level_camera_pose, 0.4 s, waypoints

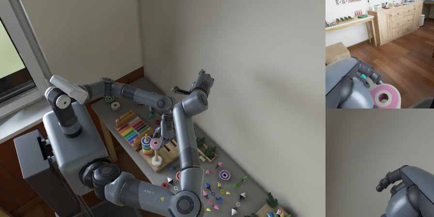R 142 865 825, -10 79 60, 58 -45 68, 48, tips 17 2 124, 27 90 125, 6 44 75, -13 41 66. L -38 1241 757, -46 87 -17, -36 0 93, 35, tips 17 -10 124, 26 -79 125, 6 -45 63, -14 -43 56. Camera 1479, 0 78 62, 100 1 0
R535716456490579560558455568048t500500500i500500500m500500500r500500500 L491810439454587483464500593035t500500500i500500500m500500500r500500500

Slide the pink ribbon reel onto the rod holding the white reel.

Rm500501499 L490838439455588483465500594020t502479497i498520496
